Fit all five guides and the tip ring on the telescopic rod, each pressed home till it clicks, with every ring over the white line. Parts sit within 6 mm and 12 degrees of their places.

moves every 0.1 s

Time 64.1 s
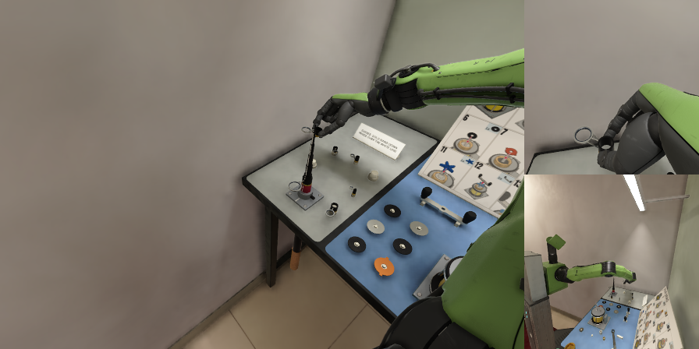C545 R537597383439576480469500595005t517533624i520562625m506545563r490543556e589531304 E473544

R500474492e506486498
R501474492e506486498
R501476491e506487498
R500480491e507489498
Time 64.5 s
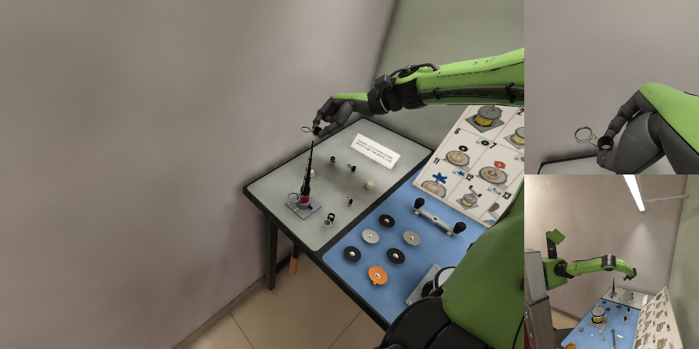C545 R537597383439576480469500595005t518533624i520562625m506545563r490543556e589531304 E473544

R500486491e507495498
hold
Rt505523491
hold
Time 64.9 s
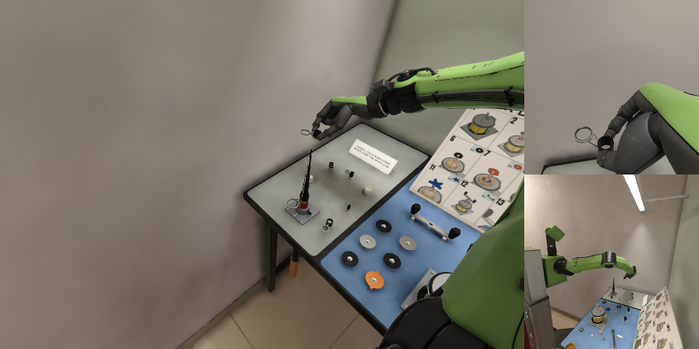C545 R537599383439577480469500595005t518533624i520562625m506545563r490543556e589531304 E473544

hold
hold
R499494490499497499500
R497490487499494498500
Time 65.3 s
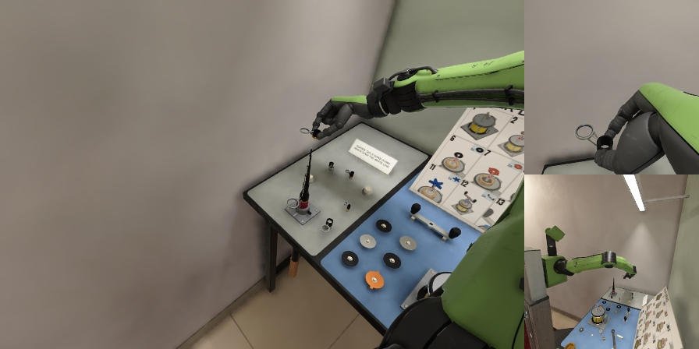C545 R537598382439577479468501595005t521533624i519561625m506545563r490543556e588531304 E473544

R495485482498489498500
R493481478497485497500
R492479475496483496500
R491478474496482495500
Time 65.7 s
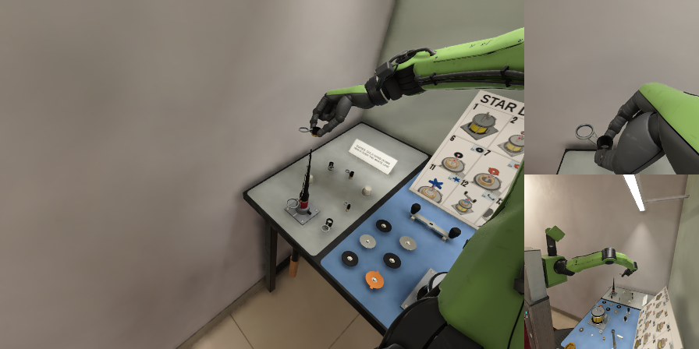C545 R535592377448578465450506586005t521533624i519561625m506545563r490543556e584525306 E473544

R491478473497482495500t501523491
R490480472497481496500
R490485470498481496500e493497504
R490489469498481497500
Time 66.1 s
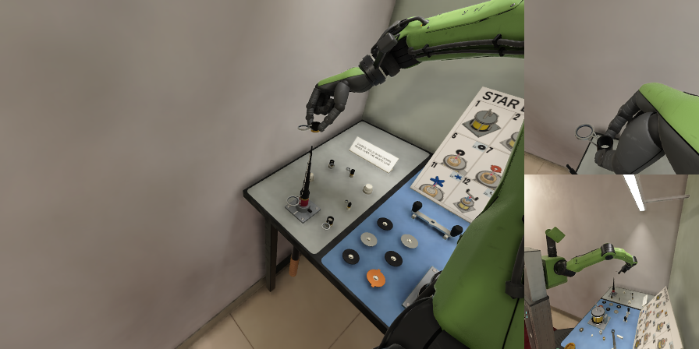C545 R531583367465579450429513569005t520533624i519561625m506545563r490543556e577518307 E473544

R489493469499482498500
R489499471499483499500
R492501477500487499500
R495502483500491500500
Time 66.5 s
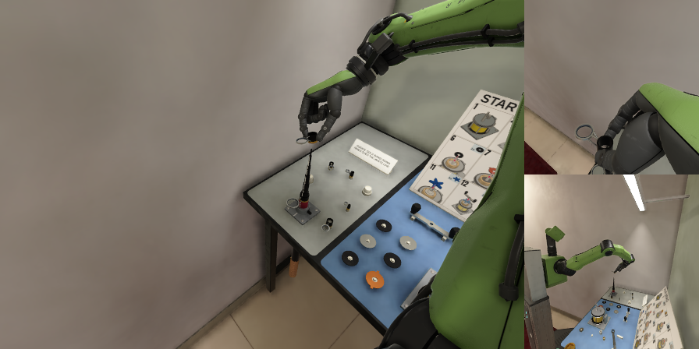C545 R527582357480579442415515551005t520533624i519561625m506545563r490543556e573514307 E473544

R497502490
R499500494500499500500
hold
hold
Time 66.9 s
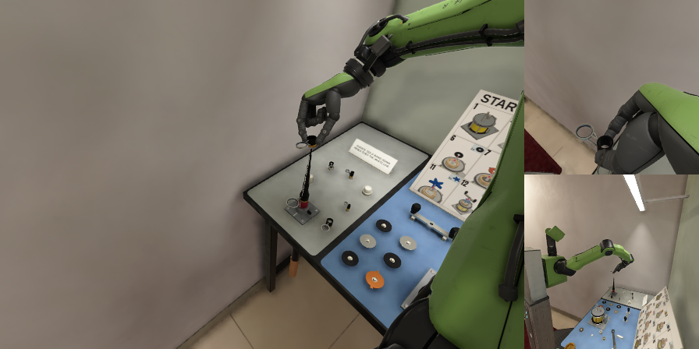C545 R527582355482579442413515547005t520533624i519561625m506545563r490543556e573514307 E473544

R500500497502499501500
R500500497504498503500
R500499497506497504500
R501499497507497505500
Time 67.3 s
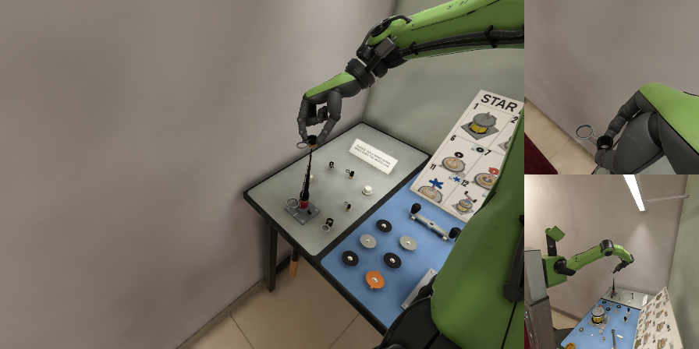C545 R527582355481581445411510546005t520533624i519561625m506545563r490543556e574514306 E473544

R501499497507497506500
R501499497507497506500
R500499497506498505500
R500500497505498504500
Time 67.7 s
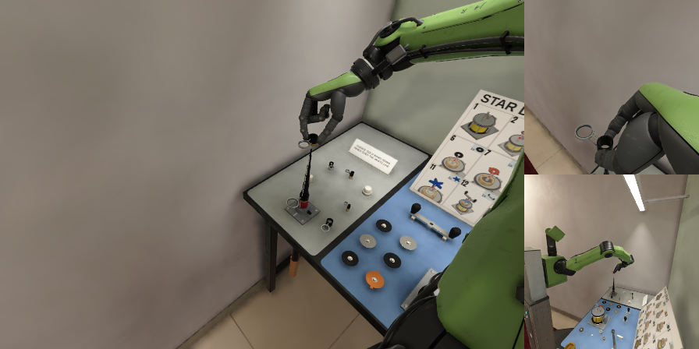C545 R527582356476585453410498543005t520533624i519561625m506545563r490543556e579516304 E473544

hold
Rt500523491
hold
hold
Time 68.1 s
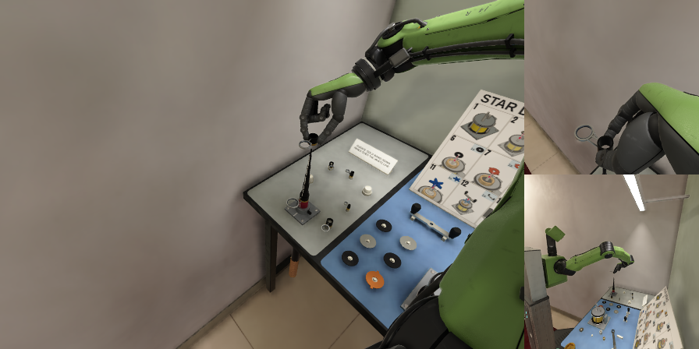C545 R528582356475585454409495541005t519533624i519561625m506545563r490543556e580517304 E473544

hold
hold
hold
hold
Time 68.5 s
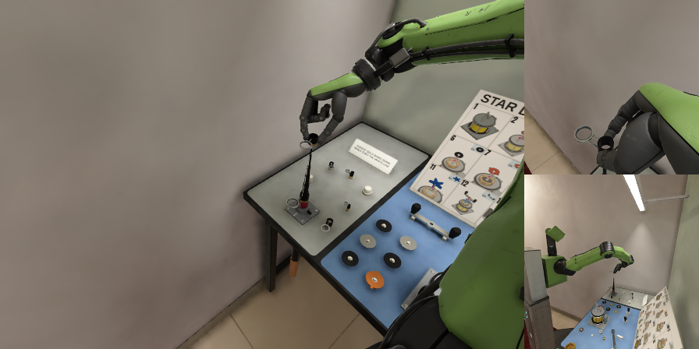C545 R528582356475585454409496541005t518533624i519562625m506545563r490543556e580517304 E473544

R499502496498500498500
R499506496497501497500t504523491
R499513496
R499520496499502499500
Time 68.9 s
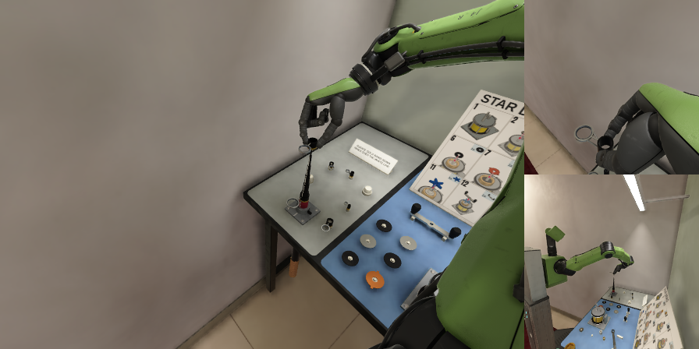C545 R528586356477585452409499542005t519533624i519561625m506545563r490543556e579517305 E473544

R500529496500503499500
R501535496500505499500
R501538496500507500500
R501538495500508500500
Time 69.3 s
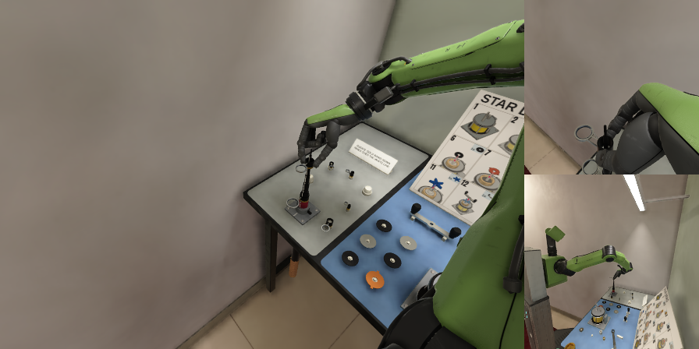C545 R528600356473584453413500550005t519533624i519561625m506545563r490543556e580523307 E473544

R501532495501508500500
R501524495501507500500
R500517496501506499500
R500512495500504499500
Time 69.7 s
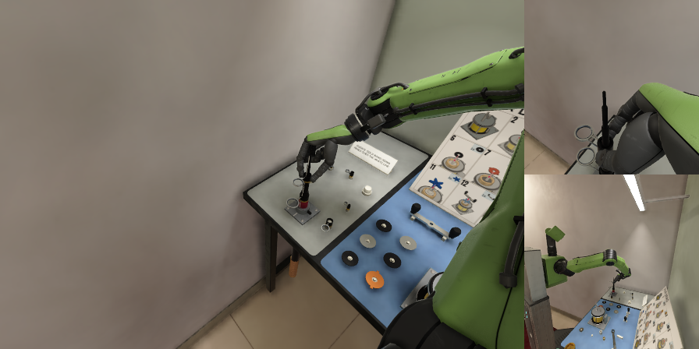C545 R528611356469584456418500557005t519533624i519561625m506545563r490543556e583529308 E473544

R500505496500503500500
R500501496
hold
hold
hold
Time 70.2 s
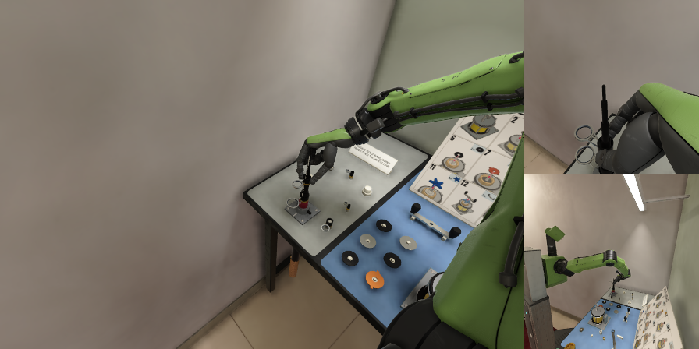C545 R528612356468584457419500559005t519533624i519561625m506545563r490543556e584530307 E473544

R501499496501499500500
R501500496502500500500
R501502495
R500503495501501500500
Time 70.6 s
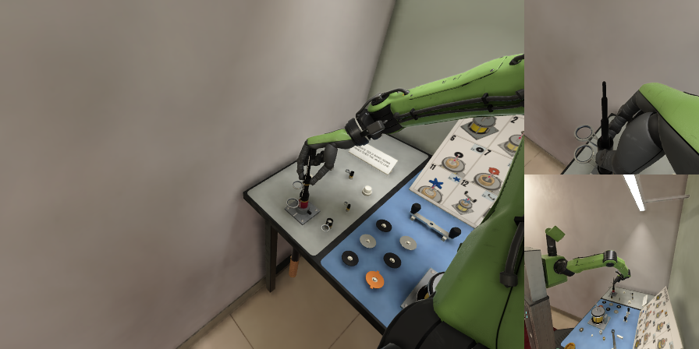C545 R528613356468585458419498559005t519533624i519561625m506545563r490543556e584530307 E473544

R500504495501502500500
R500504495500502500500
R501504495500503500500
R501505496500503500500
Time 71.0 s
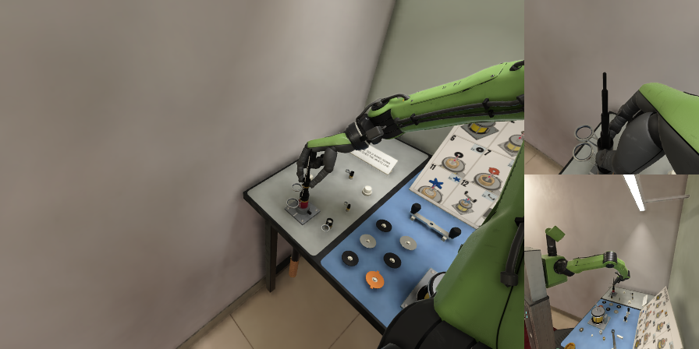C545 R528615356466585460421498562005t519533624i519561625m506545563r490543556e586532307 E473544

R501506495500503500500
R500506495500503500500
R500506495500503500500
R500505495500503500500
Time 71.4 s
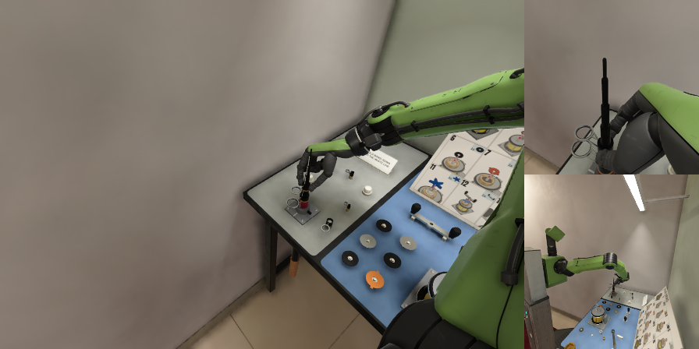C545 R528618355464585461424498565005t519533624i519561625m506545563r490543556e587534307 E473544

R500505496500503500500
R500504496501503500500
hold
hold
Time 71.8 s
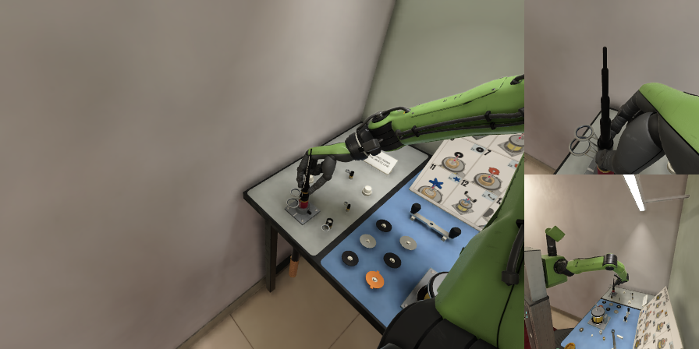C545 R528620356463585463426497567005t519533624i519561625m506545563r490543556e588535306 E473544

R500498496500500499500
hold
hold
R501498495500500500500
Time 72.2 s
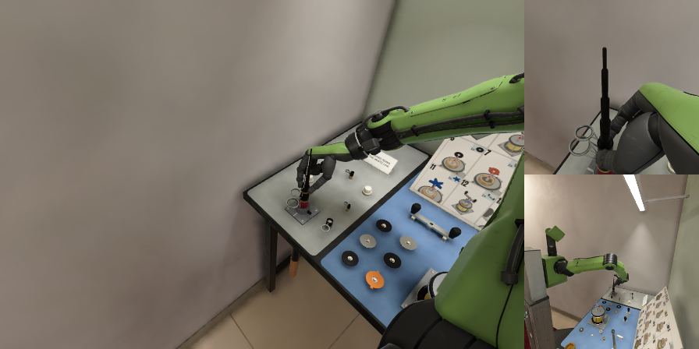C545 R528620356463585462426498567005t519533624i519561625m506545563r490543556e588535306 E473544

hold
Rt501512496i499487495
Rt500499500i500499500
Rt500498500i501501500
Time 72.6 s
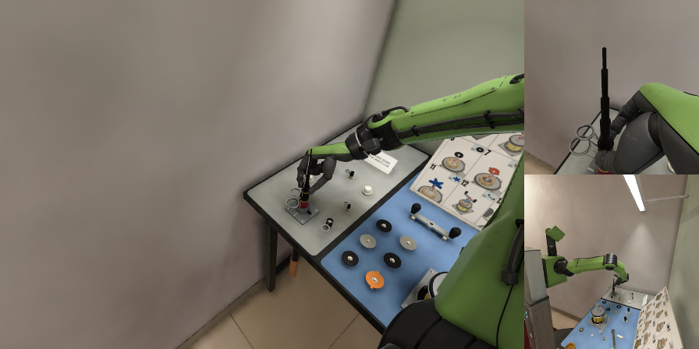C545 R528620355463585462426498567008t519531624i519563625m506545563r490543556e588535306 E473544

Rt500498500i501503500
Rt500497500i501503500
Rt499491500i499508500m500499503r500499502
Rt498490500i498509500m500499507r500498506
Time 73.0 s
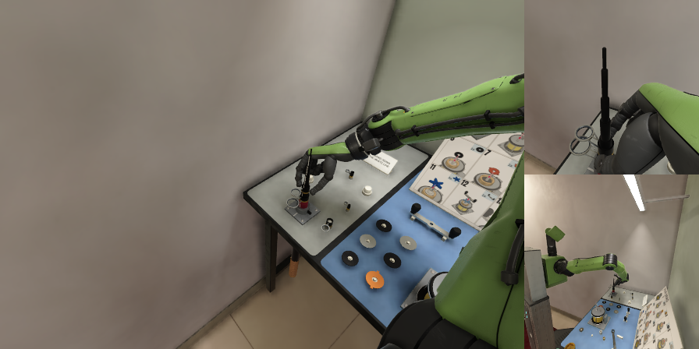C545 R528620355463585462426498567016t518525624i519569625m506544564r490543557e588535306 E473544

Rt498492500i497507500m500498507r500497507
Rt498496500i497503500m500500506r500498506
Rt498498500i498501500m500500505r500499505
Rr500500503
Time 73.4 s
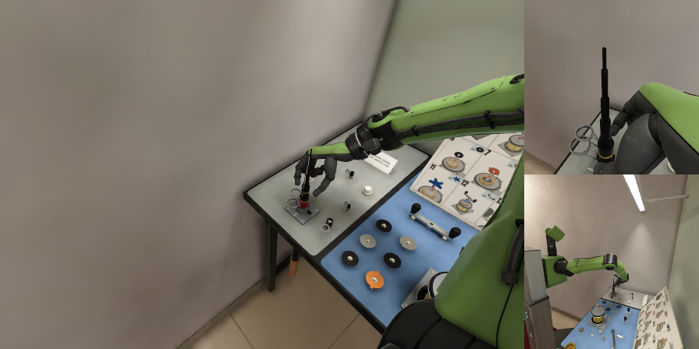C545 R528620355463585462426498567024t516520624i516574625m506543572r490540564e588535306 E473544

Ri499501500
Rm500500501
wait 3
R502494498499501501500t500494500i500506500
R505488500497502502500
R508481502494503504500
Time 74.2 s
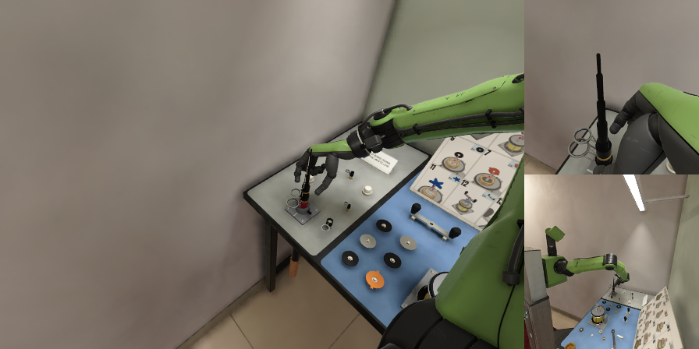C545 R529618356461584461427498568031t515515624i515579625m506543574r490540565e588535306 E473544

R510477502493504505500
R509479501494503505500
R507483498496502503500
R504490496497501501500
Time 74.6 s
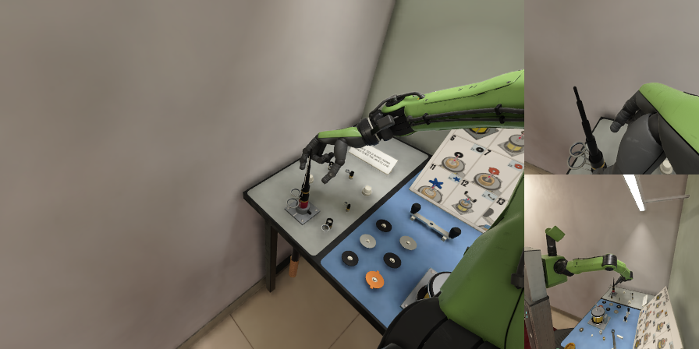C545 R532610359454577456430499571033t515513624i515580625m506543574r490540565e589535304 E473544

hold
hold
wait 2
R500499493
R500504494e506514497
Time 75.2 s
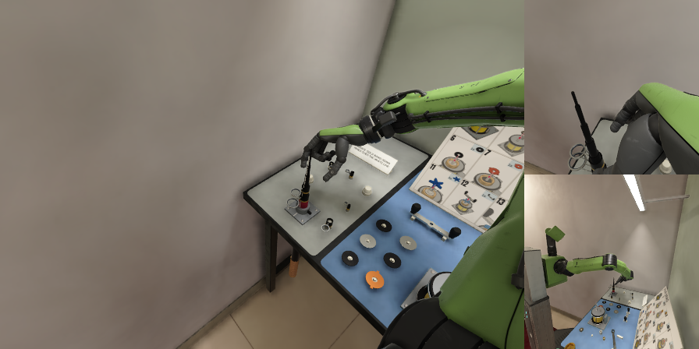C545 R532609359454577455430500572034t515513624i515580625m506543574r490540565e589535304 E473544

R500511494e506522497
R500516494e506527497
R501515494e506526497
R501509494e506520497
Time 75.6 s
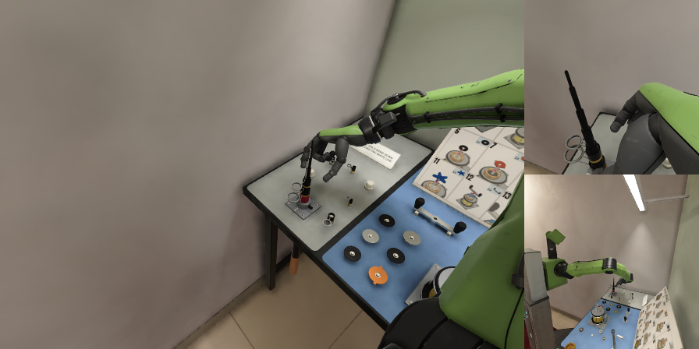C545 R532609359454576455430500572034t515513624i515580625m506543574r490540565e590535304 E473544

R500502494
hold
hold
hold
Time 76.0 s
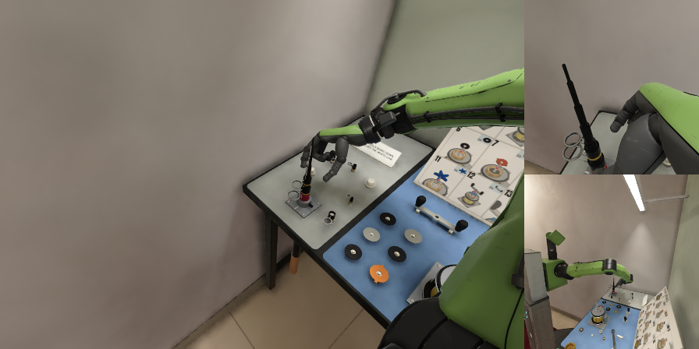C545 R532609359454577455430500572034t515513624i515580625m506543574r490540565e590535305 E473544

R498500491
R495502489
R492503487
R492504487500499500500
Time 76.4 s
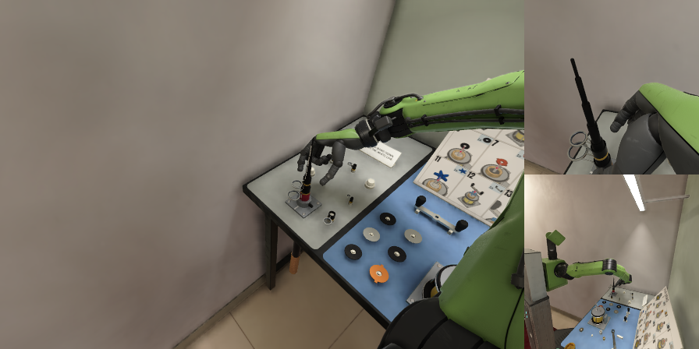C545 R530611357454576455430500571034t515513624i515580625m506543574r490540565e590535305 E473544

R493503488
R494503489
R496501492
hold
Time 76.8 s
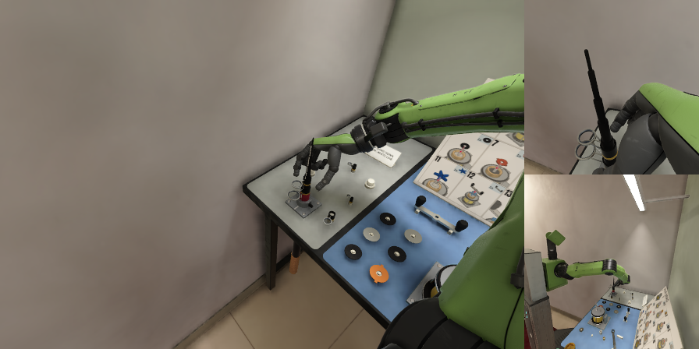C545 R528612355454576454429500571034t515513624i515580625m506543574r490540565e590535305 E473544

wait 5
R500498495
hold
hold
Rt500504500i500497500
R501498496t500505500i500495500
Rt500505500i500495500
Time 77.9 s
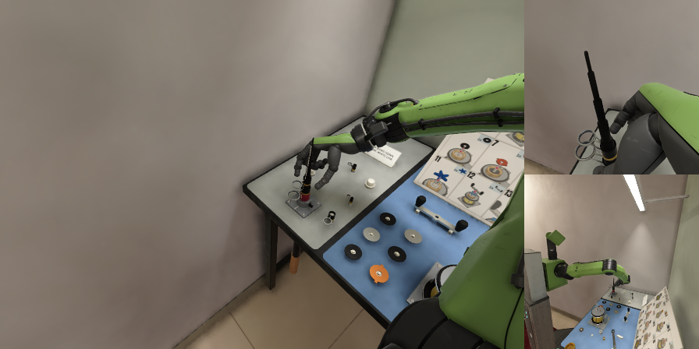C545 R528612355454576454429500571028t515517624i515577625m506543574r490540565e590535305 E473544

Rt500504500i500495500
Rt500503500i500495500
Rt500503500i500495500
Rt500503500i500495500
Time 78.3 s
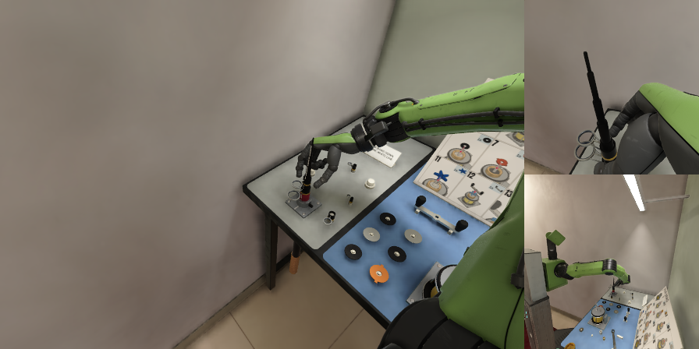C545 R528612355454576454429500571022t516521624i515571625m506543574r490540565e590535305 E473544

Rt500503500i500495500
Rt500503500i500495500
Rt499503500i500495500
Rt499504500i500495500
